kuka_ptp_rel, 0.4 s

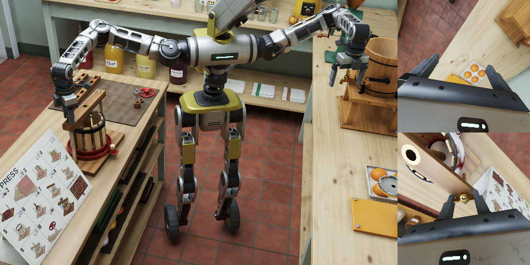R joints 55 115 -67 86 105 -82 41, 209 -647 262, 0 0 -100, 93 38 0, 43. L joints -7 119 21 95 121 -98 14, 366 425 426, 0 0 -100, 0 100 0, 110. Torso joints 481. Base. Camera 1688 -529 1273, -77 22 -60, 23 97 5

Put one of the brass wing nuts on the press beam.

R: PTP_REL {A1 -0.86, A2 0.29, A3 0.29, A4 0.36, A5 0.44, A6 0.53, A7 10.74}
R: GRIP(53.6)
L: PTP_REL {A1 0.10, A2 -0.16, A3 -0.10, A4 -0.02, A5 -0.10, A6 -0.04, A7 -0.10}
